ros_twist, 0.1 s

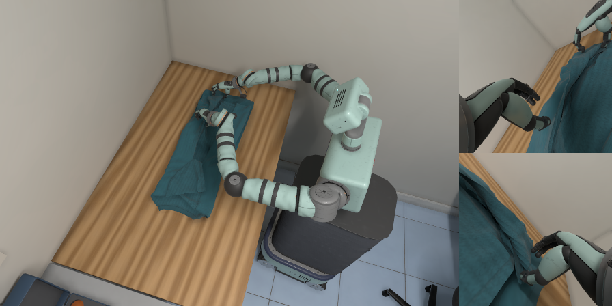R 709 -269 861, 30 7 -95, 93 22 30, 40, tips 13 13 104, 18 65 105, 4 65 105. L 680 -33 927, 24 -9 -97, -90 34 -26, 35, tips 13 -15 104, 18 -63 105, 3 -63 105. Base. Camera 250 791 2061, 18 -52 -83, -91 -40 5

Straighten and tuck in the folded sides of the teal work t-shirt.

right_twist: {linear: {x: 0.000, y: 0.000, z: 0.000}, angular: {x: 0.00, y: 0.00, z: 0.00}}
right_gripper: {position: 0.041}
right_thumb: {thumb_x: 0.000, thumb_y: 0.000, thumb_z: 0.000}
right_index: {index_x: 0.000, index_y: 0.000, index_z: 0.000}
right_middle: {middle_x: 0.000, middle_y: 0.000, middle_z: 0.000}
left_twist: {linear: {x: -0.009, y: -0.056, z: -0.025}, angular: {x: 0.00, y: 0.01, z: 0.18}}
left_gripper: {position: 0.035}
left_thumb: {thumb_x: 0.000, thumb_y: 0.000, thumb_z: 0.000}
left_index: {index_x: 0.000, index_y: 0.000, index_z: 0.000}
left_middle: {middle_x: 0.000, middle_y: 0.000, middle_z: 0.000}
cmd_vel: {linear: {x: 0.000, y: 0.000}, angular: {z: 0.00}}
